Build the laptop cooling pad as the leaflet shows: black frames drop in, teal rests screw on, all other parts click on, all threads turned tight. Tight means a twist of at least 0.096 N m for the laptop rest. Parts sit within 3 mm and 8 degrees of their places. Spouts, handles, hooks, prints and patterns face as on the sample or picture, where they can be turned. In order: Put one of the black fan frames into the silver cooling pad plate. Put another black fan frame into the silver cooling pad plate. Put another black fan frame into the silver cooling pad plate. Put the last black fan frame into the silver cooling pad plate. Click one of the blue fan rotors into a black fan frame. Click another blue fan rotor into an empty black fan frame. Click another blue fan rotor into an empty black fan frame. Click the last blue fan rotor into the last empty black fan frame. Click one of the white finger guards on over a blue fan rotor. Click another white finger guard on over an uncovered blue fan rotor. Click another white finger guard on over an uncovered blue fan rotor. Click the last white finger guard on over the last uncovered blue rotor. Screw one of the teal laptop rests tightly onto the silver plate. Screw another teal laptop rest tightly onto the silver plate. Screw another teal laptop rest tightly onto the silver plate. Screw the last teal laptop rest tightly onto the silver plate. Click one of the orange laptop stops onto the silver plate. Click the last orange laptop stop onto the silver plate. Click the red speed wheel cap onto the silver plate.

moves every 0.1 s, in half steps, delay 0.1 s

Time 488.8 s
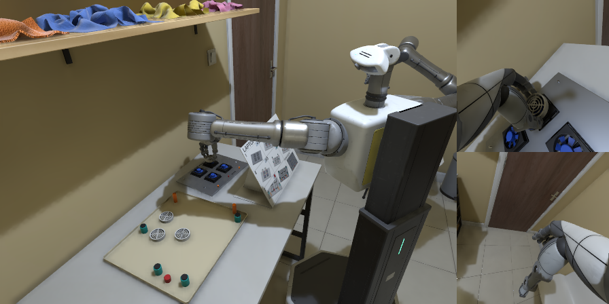C529 R697614623500600500455500589104t509490633i525612635m507613635r489613631e762614551 L468690577500600500569500427052t513484634i526415635m507415636r489453560e472602480

L502504498500504500500t501488499
L500508496t501487499
L500510496500502500500t501487499
L500510498t501487499
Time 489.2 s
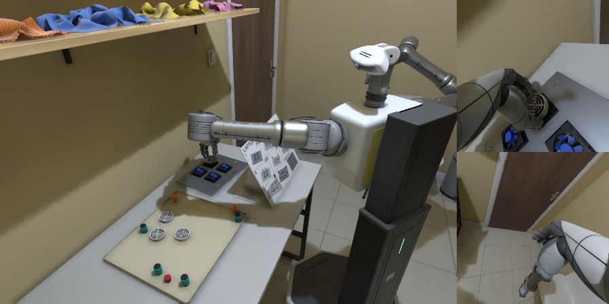C529 R697614623500600500455500589104t509490633i525612635m507613635r489613631e762614551 L468692577500600500567500426052t513484634i526415635m507415636r489453560e472602480

L500510498t501488498
L500506498t501488498
L502504498t501488498
L502502498t501488499
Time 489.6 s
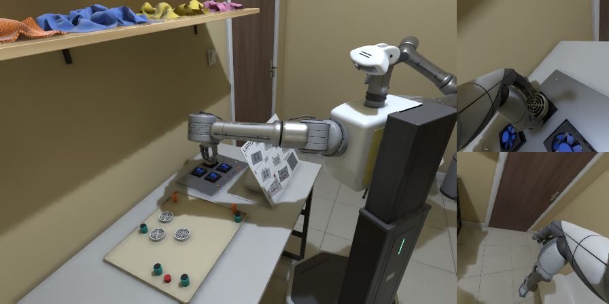C529 R697614623500600500455500589104t509490633i525612635m507613635r489613631e762614551 L468694577500600500567500426052t513484634i526415635m507415636r489453560e472604480

Lt501488499
L500500498t501488499
Lt501487499
Lt501487499
Lt501487499
Lt500491499i499504500m500504499
Lt500497500i500501500m500502500
Lt500501500i500499500m500499500
hold
Lt500501500i500499500m500499500
Lt500501500i500499500m500499500
L500498498t500503500i500497500m500497500
L500490498t499504500i500496500m500496500r500501503
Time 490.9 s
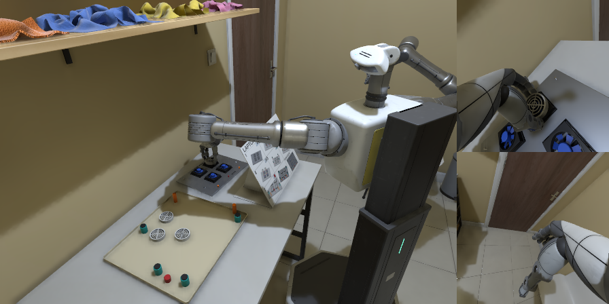C529 R697614623500600500455500589104t509490633i525612635m507613635r489613631e762614551 L468694577500600499567500426056t513486634i526414635m507413636r489453560e472604481

L500482498r500503506
L500480498t500501500r500503507
L500482498r500502507
Lr500501505
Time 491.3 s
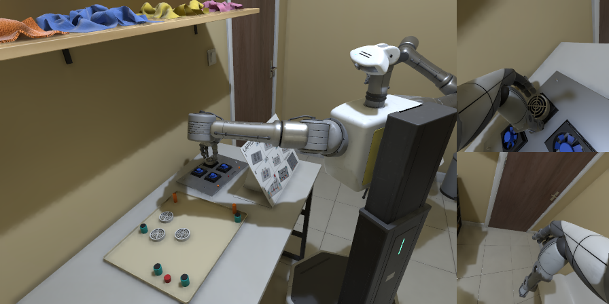C529 R697614623500600500455500589104t509490633i525612635m507613635r489613631e762614551 L468692577500600500567500426063t512489634i526410635m507409636r489456565e472603480

L500496498
Lr500500502
hold
Lt500499500i500502500m500502500
L500498498502498500500t501496500i500505500m500506500
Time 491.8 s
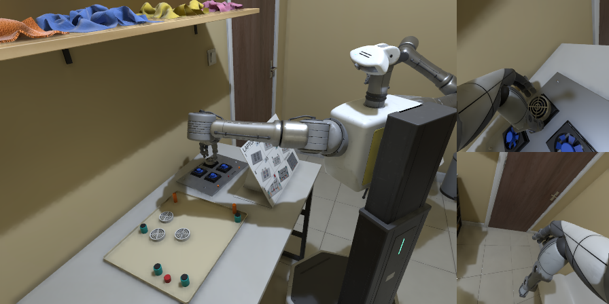C529 R697614623500600500455500589104t509490633i525612635m507613635r489613631e762614551 L468690577500600500567500426063t512489634i526410635m507409636r489457571e472602480

Lt501492500i500509500m500509500
L500498498500500500500t502490500i500505500m500505500
Lt501496500i500505500m500505500
Lt501497500i500504500m500504500
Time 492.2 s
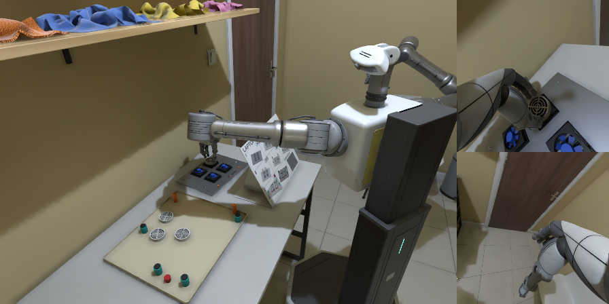C529 R697614623500600500455500589104t509490633i525612635m507613635r489613631e762614551 L468690577500600500567500426047t513481634i526417636m507417636r489457571e472602479

Lt500497499m500503499
Lt501481496i499510498m500509497r500500498
L502500498t500498500i500501500m500501500r500500501
L502504498r500500501
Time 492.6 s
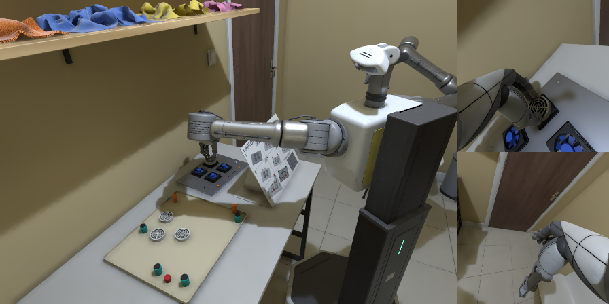C529 R697614623500600500455500589104t509490633i525612635m507613635r489613631e762614551 L468690577500600500567500426030t515471633i526425635m507424634r489457570e472602480

L500506498i500495501r500500501
L500510498
L500516496t500502500m500499500
L500520496m500498500
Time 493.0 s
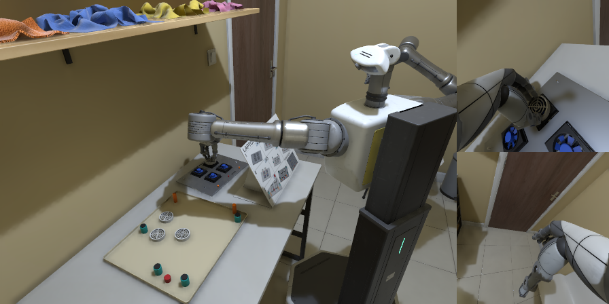C529 R697614623500600500455500589104t509490633i525612635m507613635r489613631e762614551 L468691577500600500567501426038t514476634i525423635m507422635r489457571e472602480

L500524496t500502500i500497500
L500528496i500497501m500498501
L500530496i501496501
L500532494t500501501i501495502m501497502
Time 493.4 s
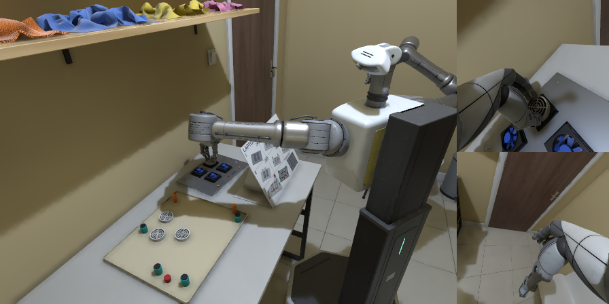C529 R697614623500600500455500589104t509490633i525612635m507613635r489613631e762614551 L468692577499600502567502426038t514478634i525423634m506423634r489457571e472603480

L500534494t500501501m501496502
Li501494502
Lm501495503
Li501493502
hold
L500532496t499503500i502491502m501493502
L500512496t499507500i502486501m501488502
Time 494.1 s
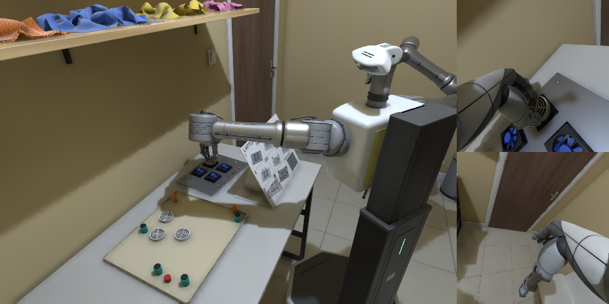C529 R698614623500600500455500589104t509490633i525612635m507613635r489613631e762614551 L468691577499600502567502426038t514477634i525424635m507423635r489457571e472603480

L498490492t498512500i502480501m501483502
L488476472498498498500t497516500i501476500m501479501
L480468446498496498500t498512499i499491499m500485499
L472472420500490498500t499505499i499501499m499498498
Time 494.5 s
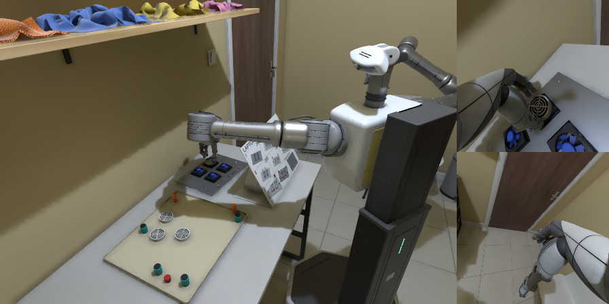C529 R696615624500600500455500589104t509490633i525612635m507613635r489613631e762614551 L467690575499600500568501426066t512488634i527405636m508407637r489457571e472601477

L466482406500484500500t500499500i499506500m499504499
L462492402500480500500t500498500m499505500
L460498404500478498500m500503500
L460498404498476498500
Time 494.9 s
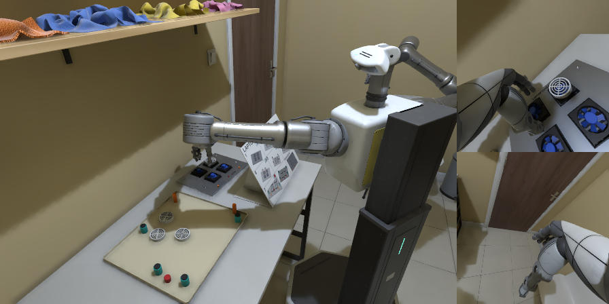C529 R697614623500600500455500589104t509490633i525612635m507613635r489613631e762614551 L459685556499600501575501434071t512492634i526406636m507405635r489457571e471596461

L462498402498474500500
L462498402500474500500
L462500402498474500500
L462500402498474500500
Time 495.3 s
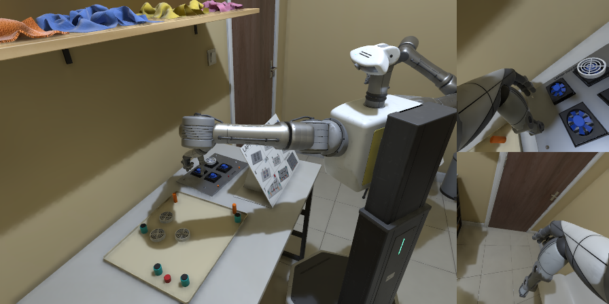C529 R697614623500600500455500589104t509490633i525612635m507613635r489613631e762614551 L451685535500600501586500450069t512492634i526406636m507406635r489457571e473591445

L462500404500472500500
L462498402500472500500
L462498404498474500500
L462500402498474500500
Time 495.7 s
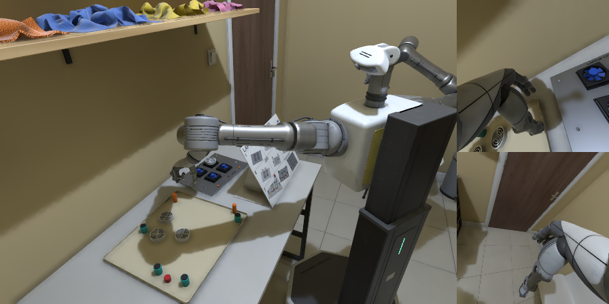C529 R697614623500600500455500589104t509490633i525612635m507613635r489613631e762614551 L442685514500600501595500469069t512492634i526406636m507406635r489457571e477587433

L460502404500476500500
L460506404500478500500
L464510406498480500500
L468514414498482500500
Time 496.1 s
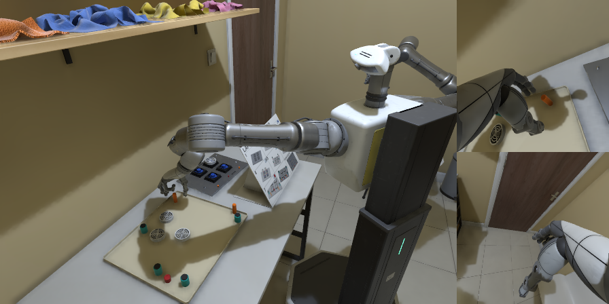C529 R697614623500600500455500589104t509490633i525612635m507613635r489613631e762614551 L433686493500600500599500486069t512492634i526406636m507406635r489457571e482583424

L472518428500486502500
L480524446500492502500
L488526466500496500500
L494522482
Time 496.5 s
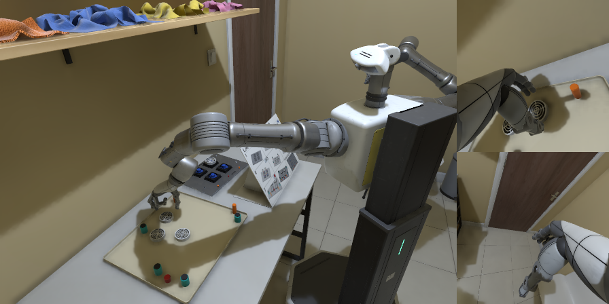C529 R697614623500600500455500589104t509490633i525612635m507613635r489613631e762614551 L427690477500600500600500497069t512492634i526406636m507406635r489457571e484581420

L498516492
L500510496
L502504498
L502500500
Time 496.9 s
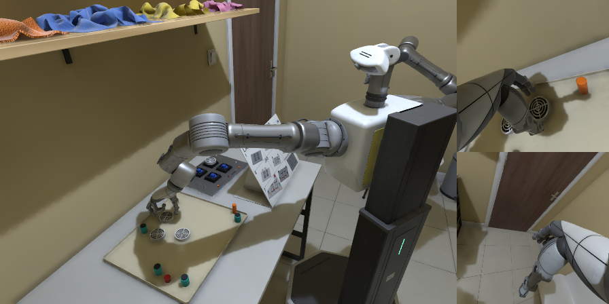C529 R697614623500600500455500589104t509490633i525612635m507613635r489613631e762614551 L426695474500600500600500498069t512492634i526406636m507406635r489457571e483583421

hold
hold
L500506498
L500514496
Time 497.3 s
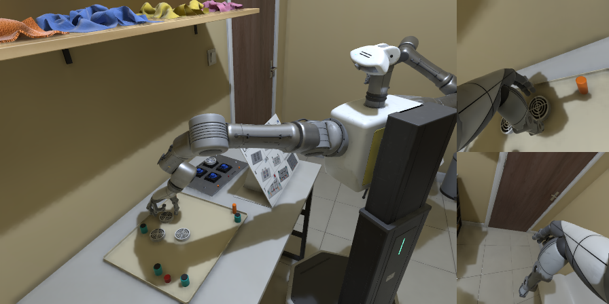C529 R697614623500600500455500589104t509490633i525612635m507613635r489613631e762614551 L426695475500600500600500498069t512492634i526406636m507406635r489457571e483583421

L500518498
L502516498
L502510498
L502506498
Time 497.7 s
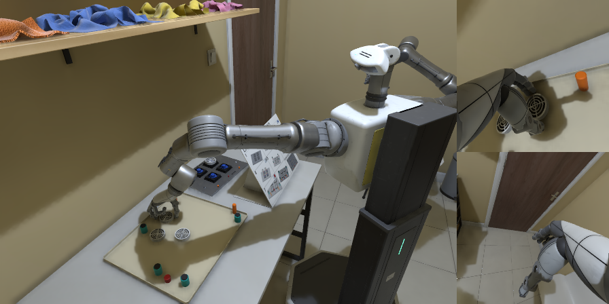C529 R697614623500600500455500589104t509490633i525612635m507613635r489613631e762614551 L426699474500600500600500498069t512492634i526406636m507406635r489457571e482584423

hold
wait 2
Lt501496500i500502499m500503500
Lt501493500i500506499m500507500
Lt502490500i500509500m500510500
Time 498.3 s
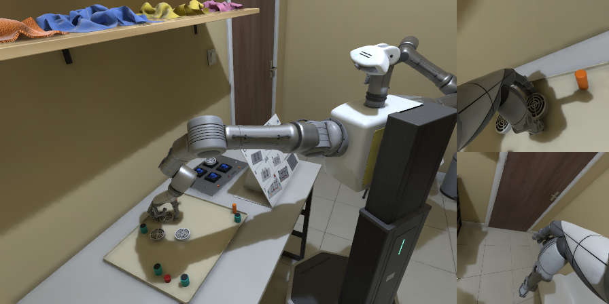C529 R697614623500600500455500589104t509490633i525612635m507613635r489613631e762614551 L426700474500600500600500498066t512490634i526408635m507408635r489457571e482585423

Lt501495500i500506500m500505500
Lt501496500i500505500m500505500
Lt500499500i500501500m500501500
Lt500495500i500502500m500503500r500500499
Lt501490499i500504500m500504499r500500497
Lt501488499m500505499
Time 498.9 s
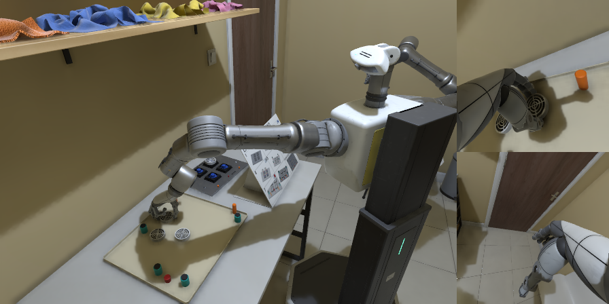C529 R697614623500600500455500589104t509490633i525612635m507613635r489613631e762614551 L426700474500600500600500498055t513485634i526414635m507414635r489457571e482585423

Lt501488499i499506500m500506499r500500497
Lt501488499m500507499r500500497
Lt501488499r500500497
Lt501488499i499506499r500500497
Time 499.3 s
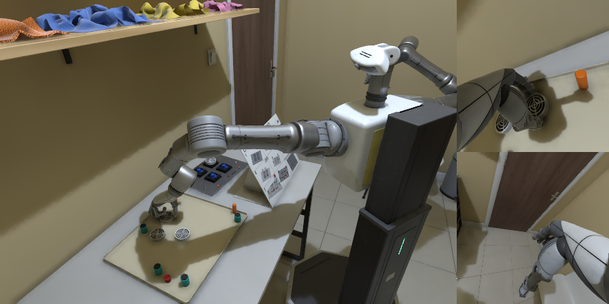C529 R697614623500600500455500589104t509490633i525612635m507613635r489613631e762614551 L426699474500600500600500498053t513484634i526415636m507415635r489457567e482585423

L502484500t501488499r500499497
L504466504t501488498r500499497
L512450516500498500500t501488499r500499497
L524444532500496500500t501488499
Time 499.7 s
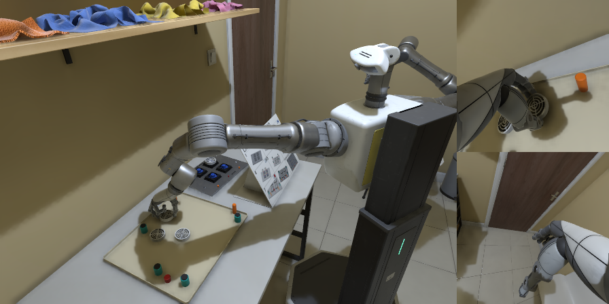C529 R697614623500600500455500589104t509490633i525612635m507613635r489613631e762614551 L426696475500600500600500498052t513484634i526415635m507415635r489456563e483583422

L538450552500494500500t501488499r500499498
L548458570500492500500t501487499
L554470582500490500500t501487499r500498499
L558480584500490500500t501487499
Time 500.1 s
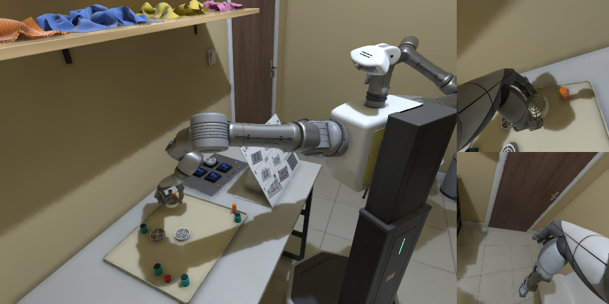C529 R697614623500600500455500589104t509490633i525612635m507613635r489613631e762614551 L434686486500600500600500502052t513484634i526415635m507415635r489455561e483581422

L560490584500490500500t501488498e470522558
L558494586500488500500t501488498e468520570
L558496588500488498500t501488498e468526580
L560500586500488498500t501488499
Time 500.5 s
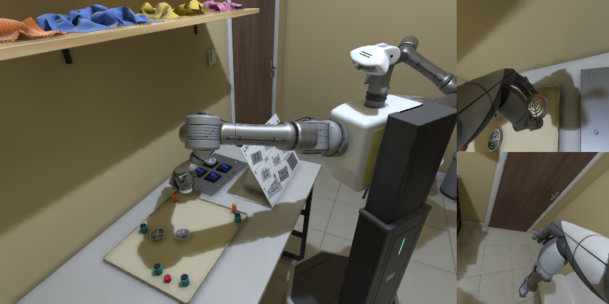C529 R697614623500600500455500589104t509490633i525612635m507613635r489613631e762614551 L446683504499600500599501511052t513484634i526415635m507415635r489453560e477586433

L558500584500488500500t501488499
L558498584500488500500t501488499
L560500584500488500500t501487499
L560500586500490500500t501487499
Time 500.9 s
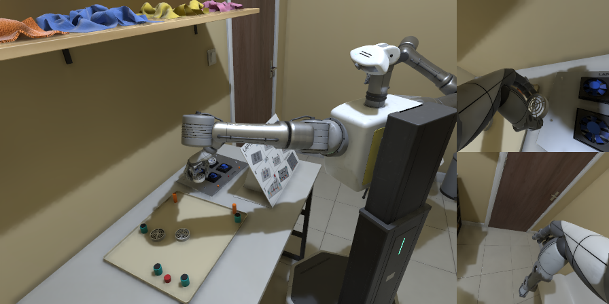C529 R697614623500600500455500589104t509490633i525612635m507613635r489613631e762614551 L459683523500600500598500520052t513484634i526415635m507415635r489453560e472592452

L558500584500490500500t500487499
L558500584500490500500t500488499e506524608
L558502584500490500500t500488498
L556506582500490500500t500487498
